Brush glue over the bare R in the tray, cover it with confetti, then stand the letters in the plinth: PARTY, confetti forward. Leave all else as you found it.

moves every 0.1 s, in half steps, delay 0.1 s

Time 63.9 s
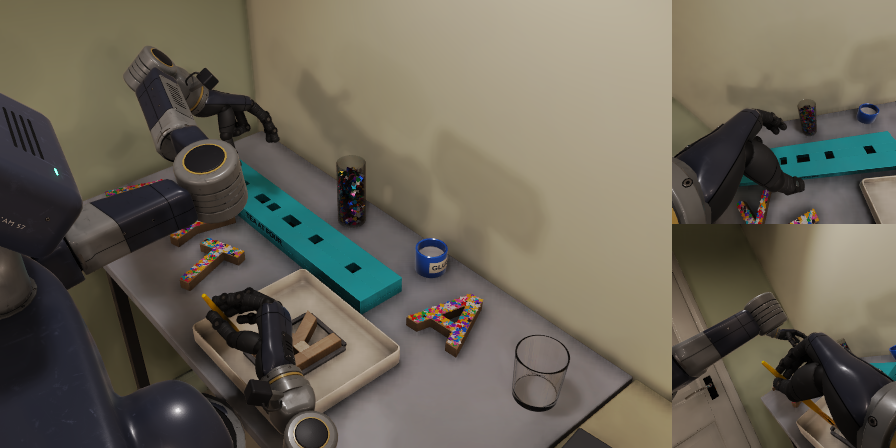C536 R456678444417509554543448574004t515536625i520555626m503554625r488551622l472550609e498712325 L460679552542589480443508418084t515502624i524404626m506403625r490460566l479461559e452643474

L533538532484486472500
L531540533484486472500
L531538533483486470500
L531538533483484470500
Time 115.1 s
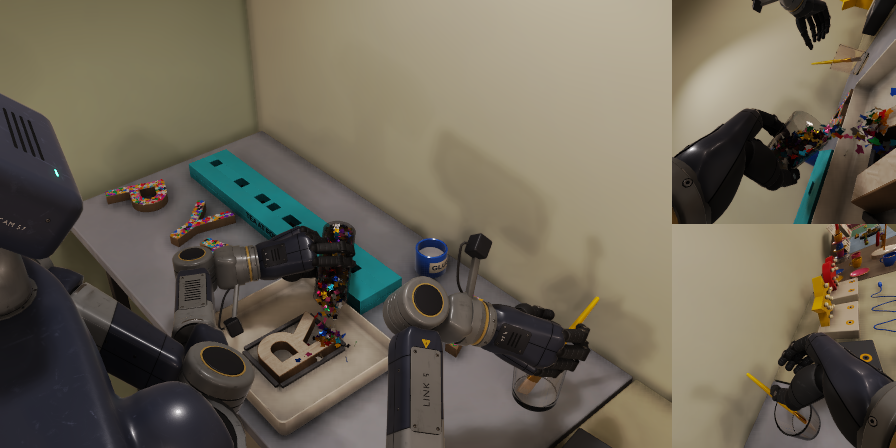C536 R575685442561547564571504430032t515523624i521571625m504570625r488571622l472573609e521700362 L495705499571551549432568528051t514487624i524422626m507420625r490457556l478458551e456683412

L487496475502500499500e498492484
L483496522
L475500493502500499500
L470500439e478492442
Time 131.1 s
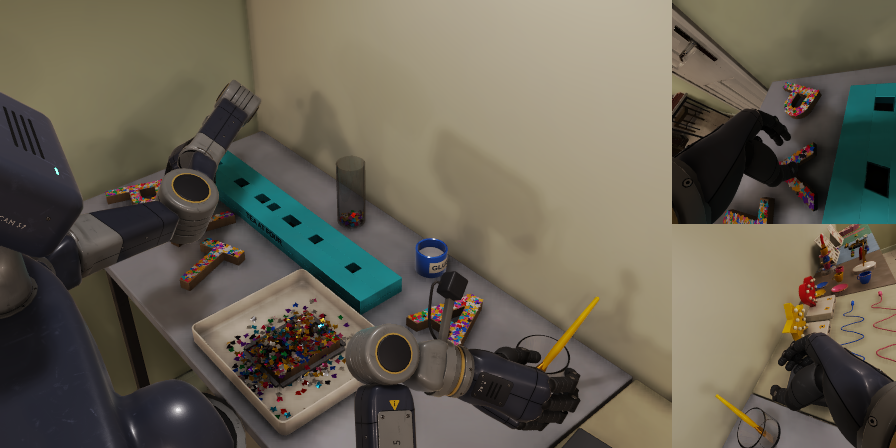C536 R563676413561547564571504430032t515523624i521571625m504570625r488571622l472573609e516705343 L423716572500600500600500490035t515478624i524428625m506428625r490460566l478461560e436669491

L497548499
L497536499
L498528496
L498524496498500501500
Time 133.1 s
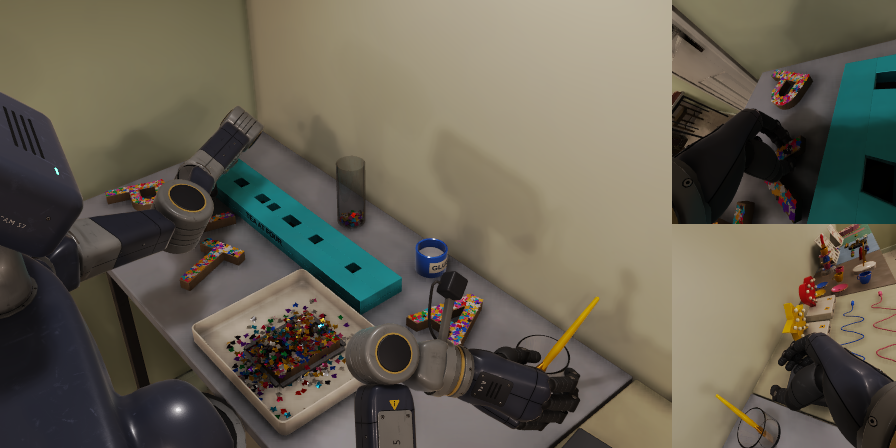C536 R563676413561547564571504430032t515523624i521571625m504570625r488571622l472573609e516705343 L423727572500600499600500490016t515469624i524439626m506438625r490460565l479461559e433673492

Li499509497m500507497r500500497
Lr500500497l501500498
Ll501499498
Lr500500497l501499498
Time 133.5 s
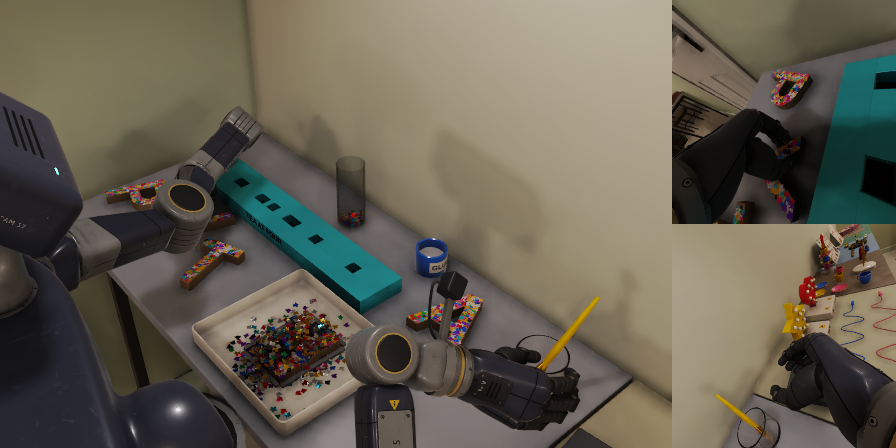C536 R563676413561547564571504430032t515523624i521571625m504570625r488571622l472573609e516705343 L422727572499600499600500490015t515469624i524440625m507438625r490460561l479460556e433673492

Lt502485495r500500497l500500498
hold
L498498496r500499497l500500498
hold
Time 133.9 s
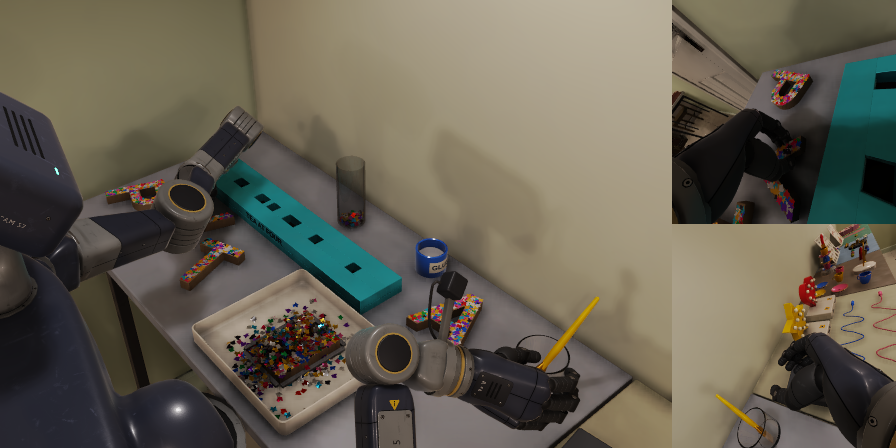C536 R563676413561547564571504430032t515523624i521571625m504570625r488571622l472573609e516705343 L422727572500600499600500490015t515469624i524440625m507438625r490460559l479460553e433673492

hold
Lt503485496r500499499l500499499
hold
L498496496
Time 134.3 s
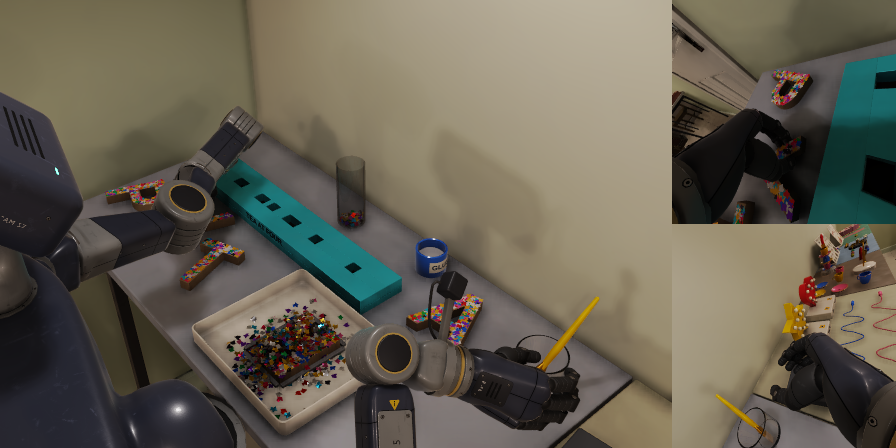C536 R563676413561547564571504430032t515523624i521571625m504570625r488571622l472573609e516705343 L422727572500600499600500490015t515469624i524440625m507438625r490458557l478459552e434673492

L498482496r500499499l500499499
L500466496502500499500
L502446488503502497500e529482481
L507430480507502495500e545478466
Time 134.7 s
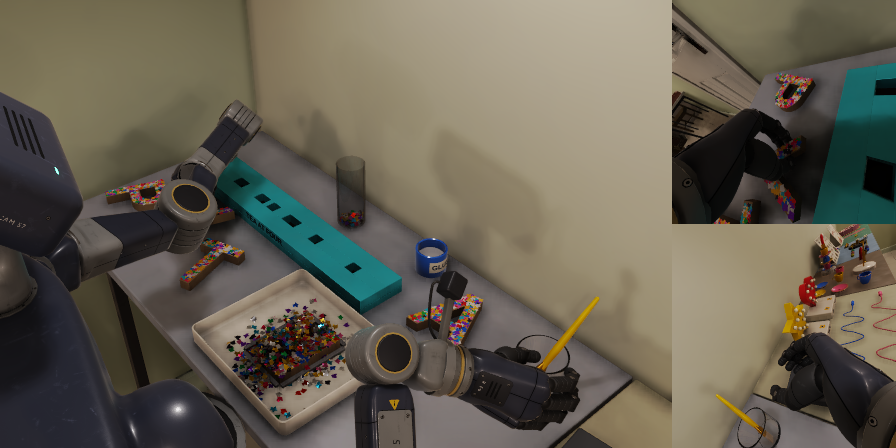C536 R563676413561547564571504430032t515523624i521571625m504570625r488571622l472573609e516705343 L423720571501600501599499490015t515469625i524440625m507438625r490458556l478458551e437671489

L515418468512504493500
L519408457515506489500
L523408451516506487500
L527410450518504486500
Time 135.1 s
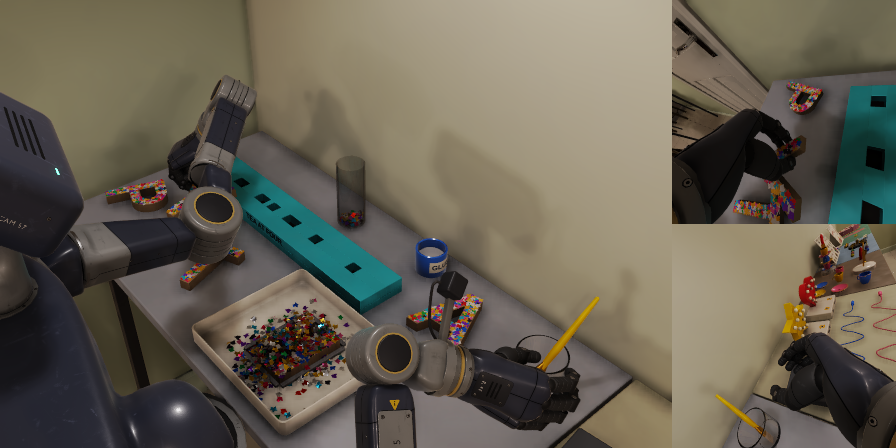C536 R563676413561547564571504430032t515523624i521571625m504570625r488571622l472573609e516705343 L428701563509599511599493485015t515469625i524440625m507438625r490458556l478458551e450668477

L531412448520506485500e543476437
L534416447522508485500e540474434
L542422444524508484500e535482427
L548430443525508481500e530488425
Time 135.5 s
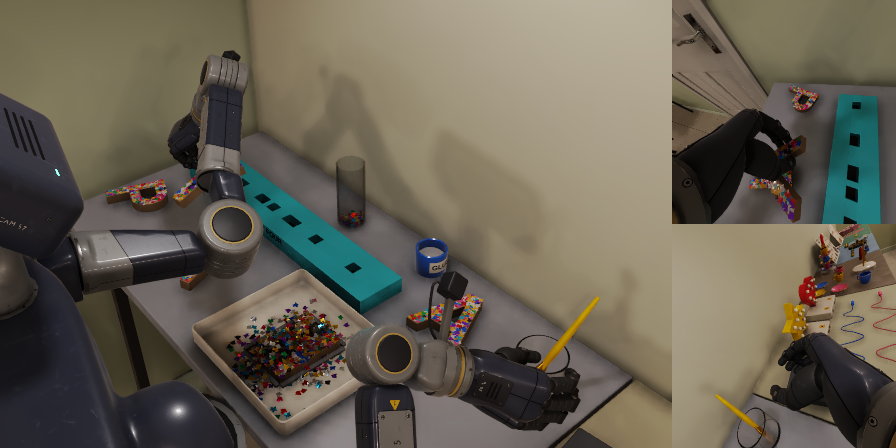C536 R563676413561547564571504430032t515523624i521571625m504570625r488571622l472573609e516705343 L437682552522594527596484478015t515469625i524440625m507438625r490458556l478458551e459663461

L554440443526508479500e524496423
L558450446528508480500e518504423
L560460447528508480500e512516419
L561470449528510478500e507522417
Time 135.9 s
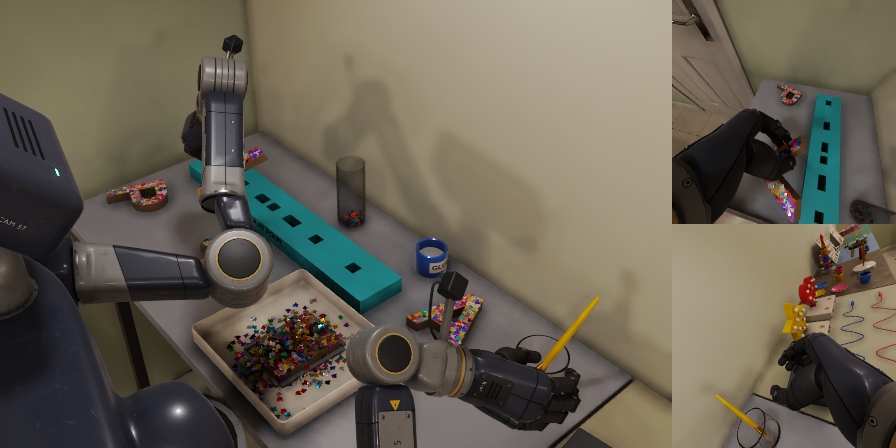C536 R563676413561547564571504430032t515523624i521571625m504570625r488571622l472573609e516705343 L451670540538581544591475467015t515469624i524440625m507438625r490458556l478458551e463664443

L564478450528510478500
L565484454527510480500
L568494455527510480500
L569506456528508478500e477558429
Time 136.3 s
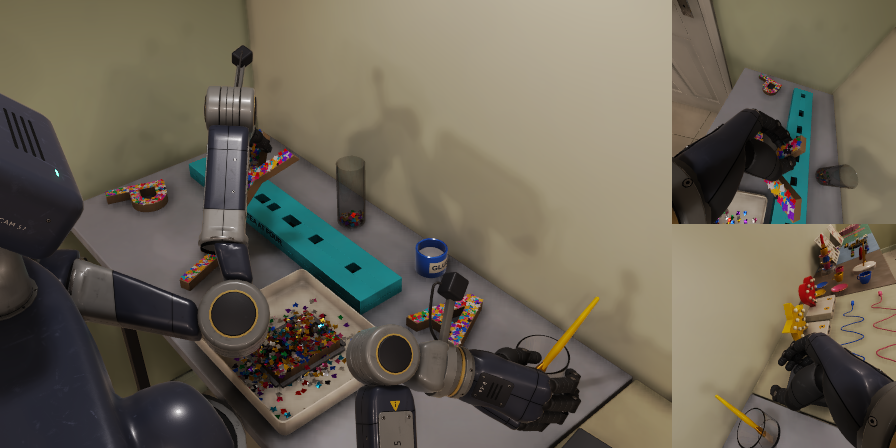C536 R563676413561547564571504430032t515523624i521571625m504570625r488571622l472573609e516705343 L466666530554563556584469454015t515469624i524440625m507438625r490458556l478458551e462673426

L572522459528508478500
L573536463528510478500
L576550469526510479500
L574562474525508481500
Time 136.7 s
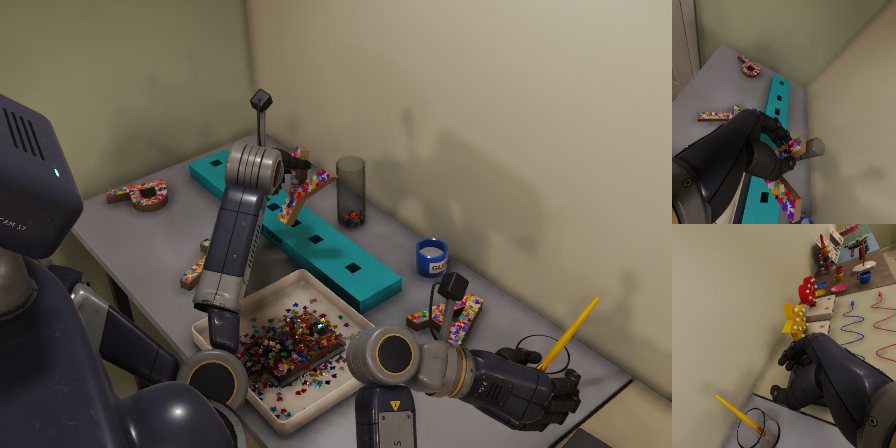C536 R563676413561547564571504430032t515523624i521571625m504570625r488571622l472573609e516705343 L484672522567540563575467442015t515469624i524440625m507438625r490458556l478458551e453691414

L567568479524508484500
L558568484518508486500e449562491
L543552489512504488500
L527534493508502492500
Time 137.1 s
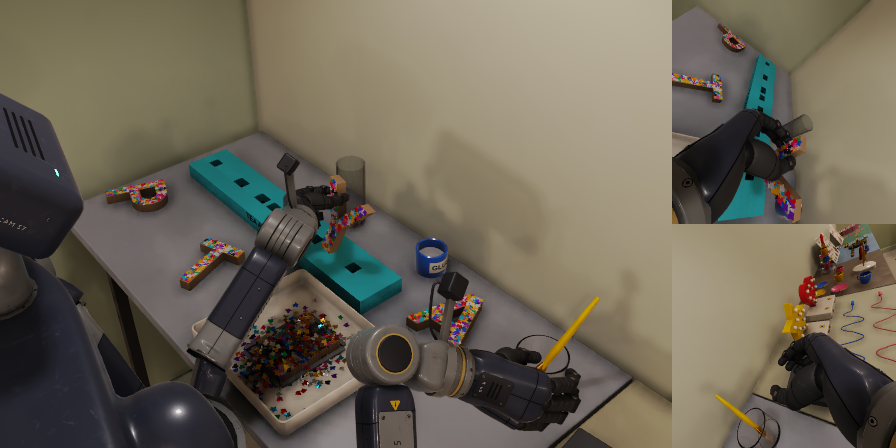C536 R563676413561547564571504430032t515523624i521571625m504570625r488571622l472573609e516705343 L498686519573523564568469434015t515469625i524440625m507438625r490458556l478458551e441705412

L510516498503502497500
L500504500
hold
hold
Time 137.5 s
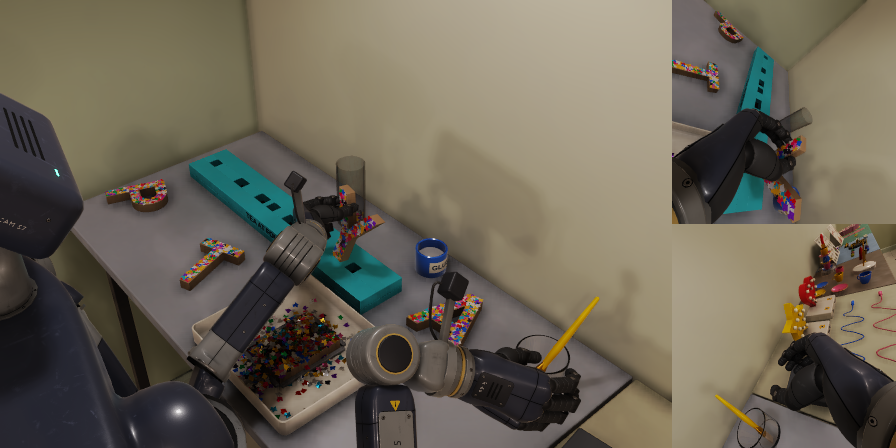C536 R563676413561547564571504430032t515523624i521571625m504570625r488571622l472573609e516705343 L500688518574521564567469433015t515469625i524440625m507438625r490458556l478458551e440707412

Lt504485496i498509497m499506498r499499500
hold
L494498502
hold
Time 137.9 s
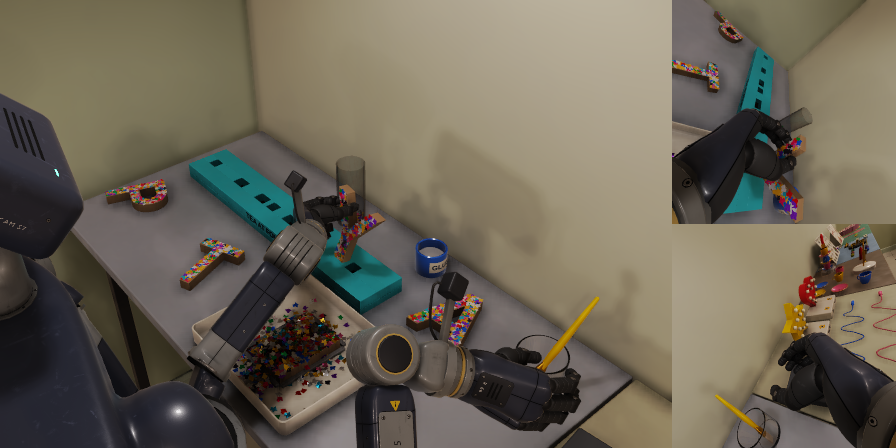C536 R563676413561547564571504430032t515523624i521571625m504570625r488571622l472573609e516705343 L500688518574522564567469433015t516469625i524440625m506439625r490457556l478458551e440707412

L496498502
L498498501502500499500
hold
L498500501t502485495m500504498
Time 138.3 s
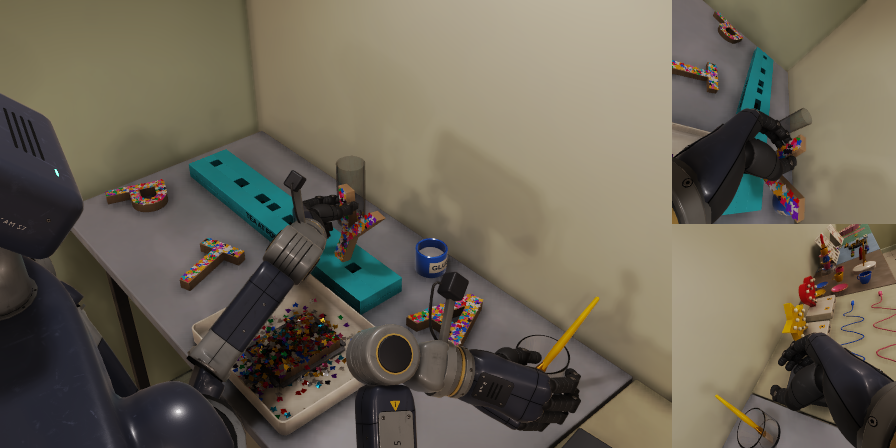C536 R563676413561547564571504430032t515523624i521571625m504570625r488571622l472573609e516705343 L500688519574521564567469433015t517469625i524440625m506439625r490457556l478458551e440707412

L503508507
L510518513502500499500
L512526519
L511528517502500499500
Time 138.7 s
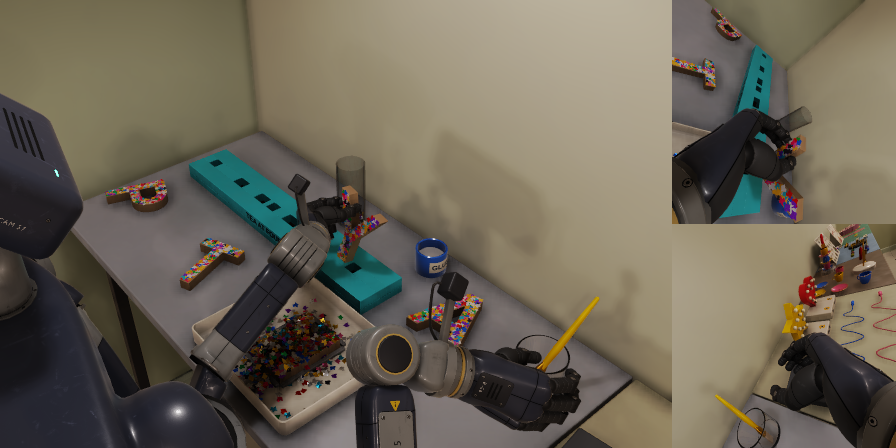C536 R563676413561547564571504430032t515523624i521571625m504570625r488571622l472573609e516705343 L502692521574520564567470432015t516469624i524440625m506439625r490457556l478458551e440708414

L506524510
L502518504
L500512500
L500510500
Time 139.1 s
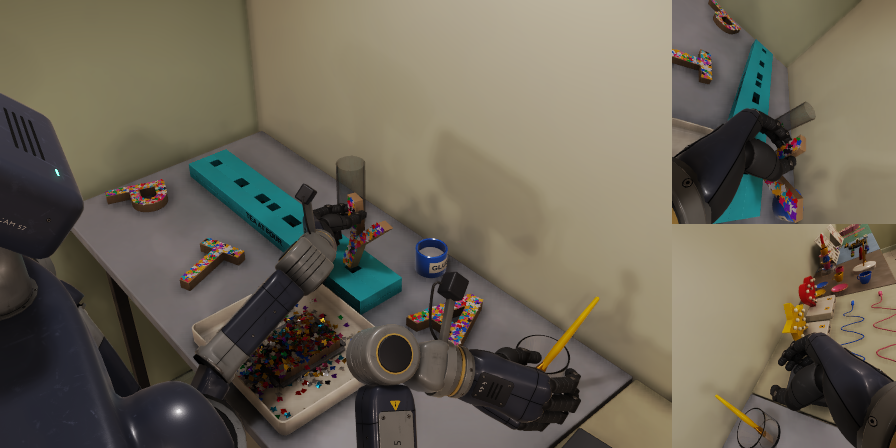C536 R563676413561547564571504430032t515523624i521571625m504570625r488571622l472573609e516705343 L503696523574520564567470432015t516469624i524440625m506439625r490457556l478458551e439709416

L502506499501500497500
L500502500500500496500t501485496
L491502499500500489500
L480504499499502481500
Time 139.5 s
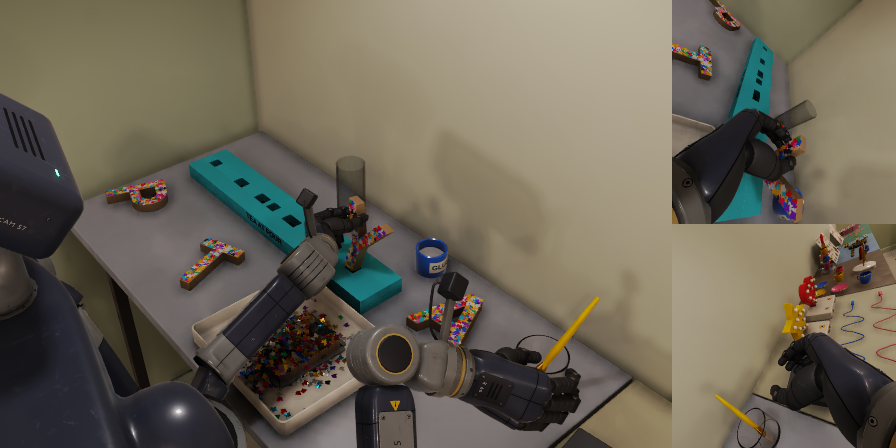C536 R563676413561547564571504430032t515523624i521571625m504570625r488571622l472573609e516705343 L503697523575516565566467432015t515469625i524440625m506439625r490457556l478458551e437710416

L477506501499502477500
L475510502498502475500
L477512503500502478500
L483514501500500485500
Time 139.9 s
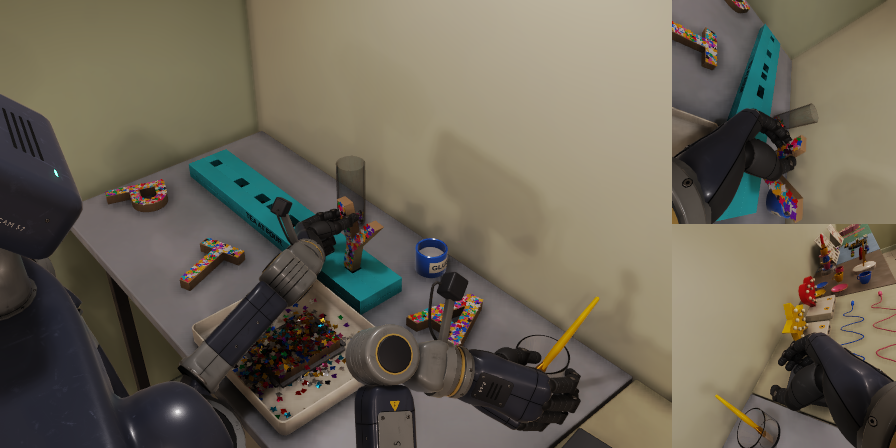C536 R563676413561547564571504430032t515523624i521571625m504570625r488571622l472573609e516705343 L499698523577503563558456431015t516469625i524440625m506439625r490457556l478458551e431715415

L487518501499500492500
L490522502498500494500
L494528500e490506496
L497528499t496485495m499503499
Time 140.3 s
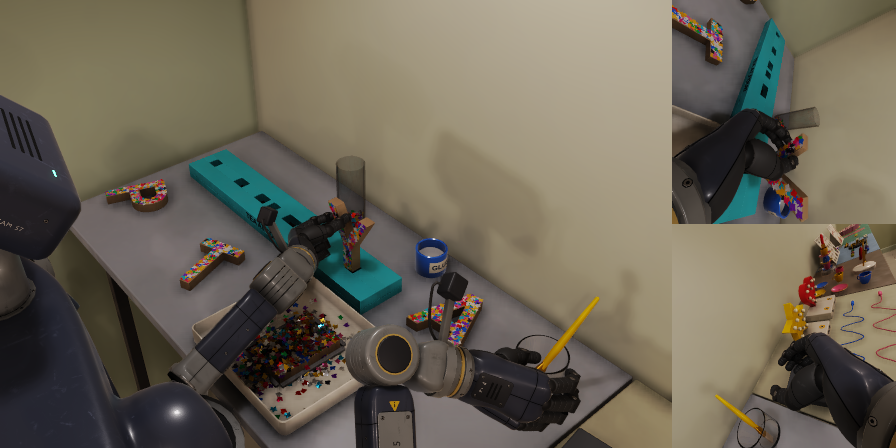C536 R563676413561547564571504430032t515523624i521571625m504570625r488571622l472573609e516705343 L497702523577499563555453432015t518469625i524440625m506440624r490457556l478458551e428717415

L498510501
hold
L496498500
hold
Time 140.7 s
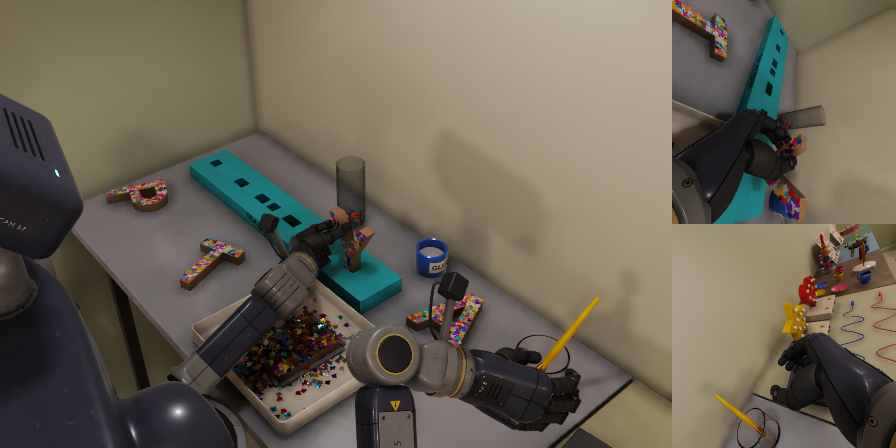C536 R563676413561547564571504430032t515523624i521571625m504570625r488571622l472573609e516705343 L497703523577499563555453431015t517469625i524440625m505439625r490457556l478458551e427718415

Lt498489497i499507498m500502499
Lt499496499i500502499m500501500
Lt500501500i500499500m500499500
Lt500502500i500498500m500498500
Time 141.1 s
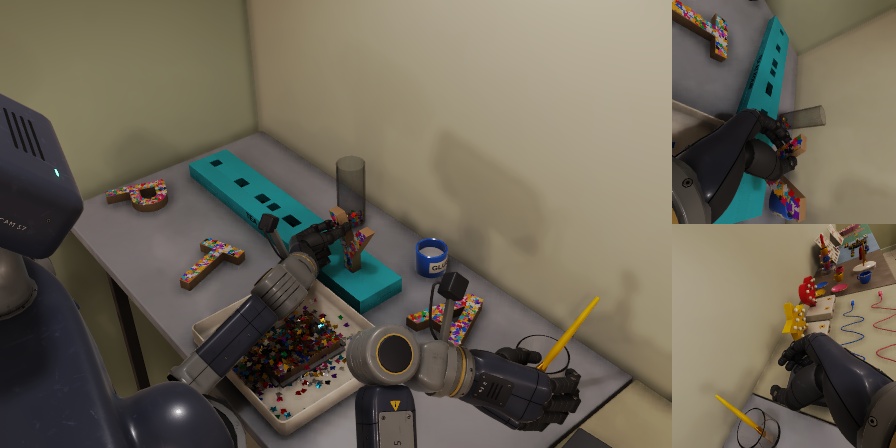C536 R563676413561547564571504430032t515523624i521571625m504570625r488571622l472573609e516705343 L497703523577499563555453432017t517470625i524439626m505439625r490457556l478458551e427718415

Lt500503500i500497500m500496500
Lt500504500i500496500m500495500
Lt499506500i500492500m500493500r500502503l501502502
Lt498504500r500501503l501503503
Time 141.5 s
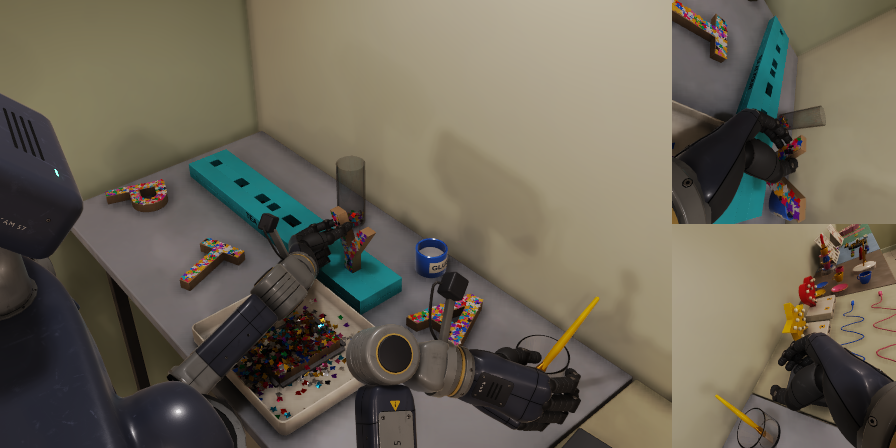C536 R563676413561547564571504430032t515523624i521571625m504570625r488571622l472573609e516705343 L497703523577499563556453432026t517474625i524434626m505433625r490457557l478459551e427718415

Li500496500r500502507l501502506
Lm501499501r500500504
L496498500r500501503l500500503
L485496491r500500502l500500502
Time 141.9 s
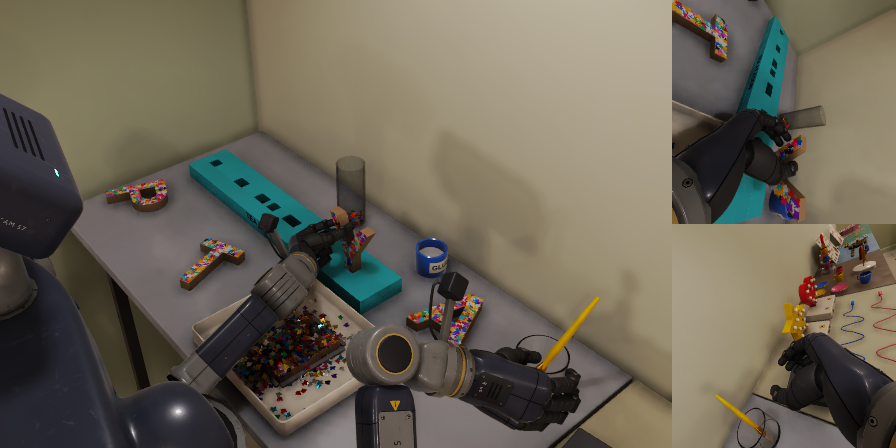C536 R563676413561547564571504430032t515523624i521571625m504570625r488571622l472573609e516705343 L497703523577499563556453431032t515477625i524430626m506430626r490459562l479461557e427718415

L474490478r500500502l500500502
L460478467503504501500r500500502
L454464463506508504500t500503500i500497500m500497500r500500502l501500502
L471448471512516508500t500511500i500489500m500488500
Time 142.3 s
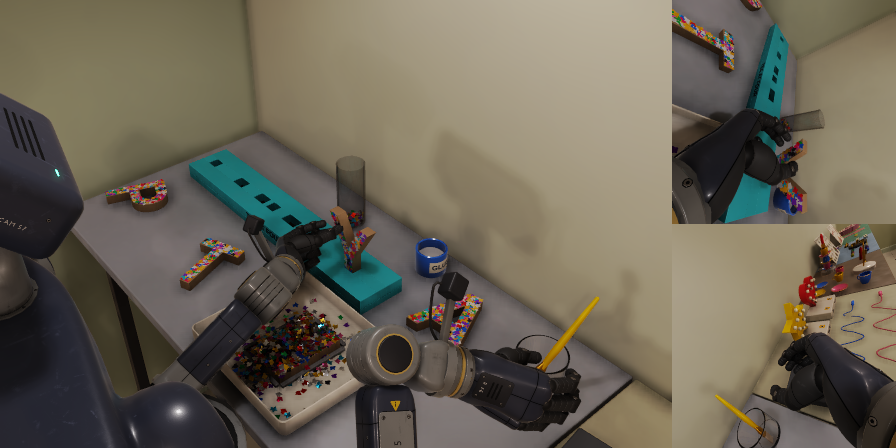C536 R563676413561547564571504430032t515523624i521571625m504570625r488571622l472573609e516705343 L489698516579499561554455429033t515477625i524429626m506430626r490459565l478461559e418722413

L494436485518524512500t500515500i500485500m500485500r500501501
L508434494521526513500
L512436497521526513500m500494499
L509442496521526513500
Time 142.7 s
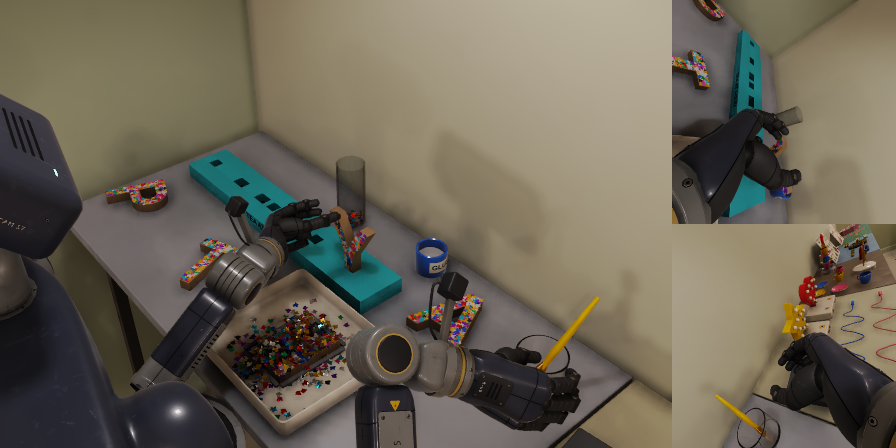C536 R563676413561547564571504430032t515523624i521571625m504570625r488571622l472573609e516705343 L491684513589500545543471414061t515491625i524415626m507415626r490460566l479461560e418723417

L509446496521526513500
L509450496521526515500
L511454495521528515500
L511460495521528513500
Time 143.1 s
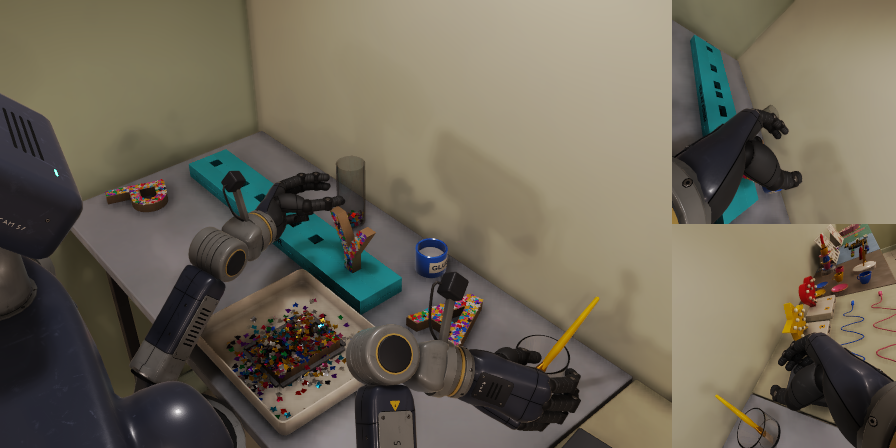C536 R563676413561547564571504430032t515523624i521571625m504570625r488571622l472573609e516705343 L494673512596505526526489404063t515492625i524415626m507414625r490460566l479461560e421723425

L511464495521526513500
L511468495521526513500
L511472495521526515500
L511476495521528515500
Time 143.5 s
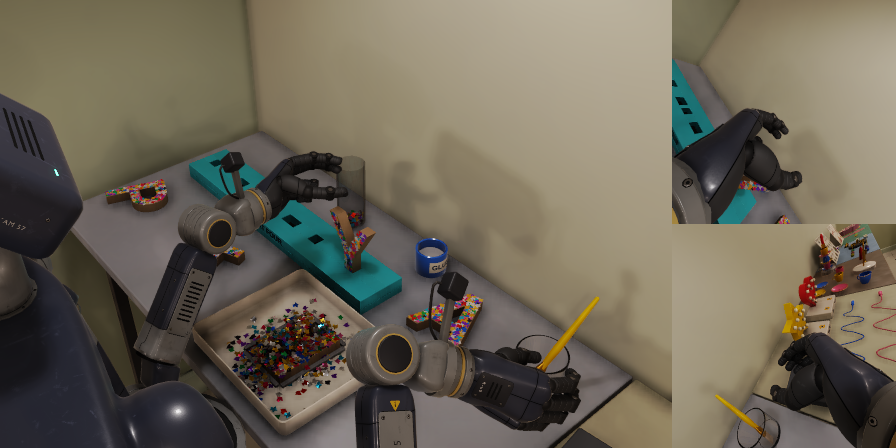C536 R563676413561547564571504430032t515523624i521571625m504570625r488571622l472573609e516705343 L497667510599513508507507400063t515492625i524415626m507414625r490460566l479461560e424722434

L512478493519528514500
L513482495521526513500
L513486495521526513500
L511488495521526513500
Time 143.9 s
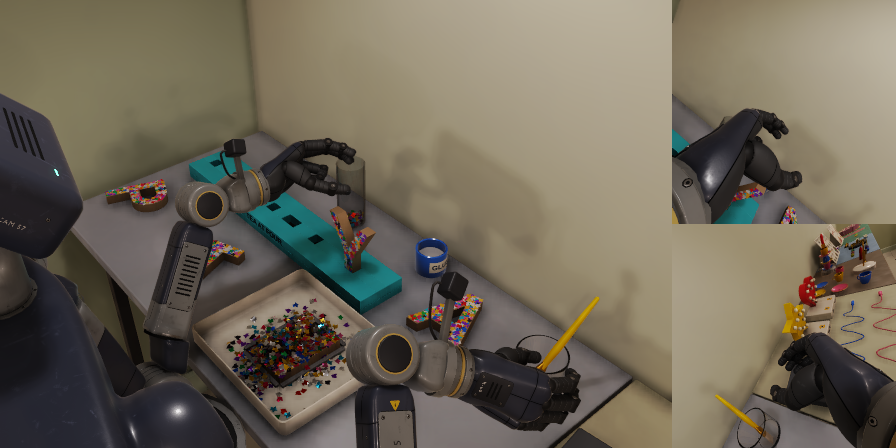C536 R563676413561547564571504430032t515523624i521571625m504570625r488571622l472573609e516705343 L500663508597524490485521404063t515492625i524415626m507414625r490460566l479461560e428719443

L513490495521526513500
L513492495520526516500
L513494495520526516500
L513496495521528513500
